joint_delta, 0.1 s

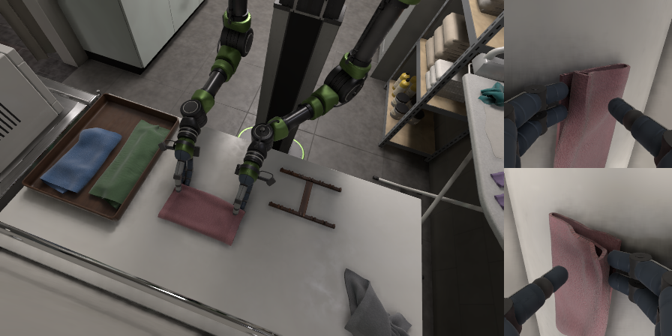R joints 4 -11 95 100 -15 78, 591 -202 889, 72 14 -68, -67 -14 -73, 37, tips 0 -27 145, 12 26 146, -12 26 146. L joints -36 1 83 -93 -36 -83, 598 -4 887, 73 -1 -68, 68 0 73, 37, tips 0 28 145, 12 -26 146, -12 -26 146. Torso joints 694. Base. Camera 859 59 1628, -48 -8 -87, -32 94 9

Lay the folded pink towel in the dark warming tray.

R499498504495501505499t500500500i500500500m500500500 L499497506504499496499t500500500i500500500m500500500 B500500500
